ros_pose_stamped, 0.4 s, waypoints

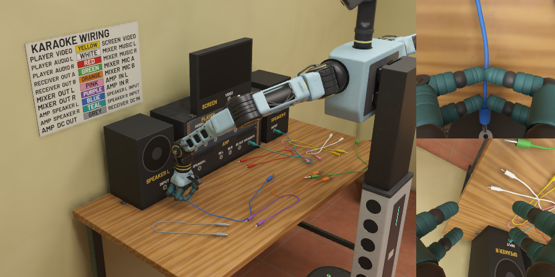R 290 -485 190, 27 15 -95, -50 87 0, 58, tips 19 -37 119, 19 37 119, -19 37 119, -19 -36 120. L 454 511 30, 6 0 -100, 2 100 0, 0, tips 19 5 109, 19 -7 109, -19 -9 108, -19 8 108. Base. Camera -690 1648 1015, 61 -68 -41, -75 -66 -1
right_pose: {position: {x: 0.2898, y: -0.4851, z: 0.1904}, orientation: {x: -0.256, y: 0.954, z: 0.039, w: 0.150}}
right_gripper: {position: 0.0576}
right_thumb: {thumb_x: 0.0186, thumb_y: -0.0369, thumb_z: 0.1191}
right_index: {index_x: 0.0186, index_y: 0.0369, index_z: 0.1192}
right_middle: {middle_x: -0.0186, middle_y: 0.0369, middle_z: 0.1188}
right_ring: {ring_x: -0.0186, ring_y: -0.0365, ring_z: 0.1195}
left_pose: {position: {x: 0.4541, y: 0.5107, z: 0.0298}, orientation: {x: 0.010, y: 1.000, z: -0.001, w: 0.029}}
left_gripper: {position: 0.0000}
left_thumb: {thumb_x: 0.0186, thumb_y: 0.0049, thumb_z: 0.1090}
left_index: {index_x: 0.0186, index_y: -0.0069, index_z: 0.1091}
left_middle: {middle_x: -0.0186, middle_y: -0.0094, middle_z: 0.1081}
left_ring: {ring_x: -0.0186, ring_y: 0.0081, ring_z: 0.1084}
base: {forward: 0.0000, left: 0.0000, turn_left: 0.000}

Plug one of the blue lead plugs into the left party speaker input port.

right_pose: {position: {x: 0.2899, y: -0.4857, z: 0.1901}, orientation: {x: -0.252, y: 0.955, z: 0.039, w: 0.152}}
right_gripper: {position: 0.0573}
right_thumb: {thumb_x: 0.0186, thumb_y: -0.0367, thumb_z: 0.1191}
right_index: {index_x: 0.0186, index_y: 0.0367, index_z: 0.1191}
right_middle: {middle_x: -0.0186, middle_y: 0.0369, middle_z: 0.1197}
right_ring: {ring_x: -0.0186, ring_y: -0.0363, ring_z: 0.1195}
left_pose: {position: {x: 0.4605, y: 0.5125, z: 0.0324}, orientation: {x: 0.013, y: 1.000, z: -0.004, w: 0.026}}
left_thumb: {thumb_x: 0.0186, thumb_y: -0.0003, thumb_z: 0.1054}
left_index: {index_x: 0.0186, index_y: 0.0005, index_z: 0.1044}
left_middle: {middle_x: -0.0186, middle_y: -0.0039, middle_z: 0.1044}
left_ring: {ring_x: -0.0186, ring_y: 0.0026, ring_z: 0.1045}
base: {forward: 0.0000, left: 0.0001, turn_left: 0.000}
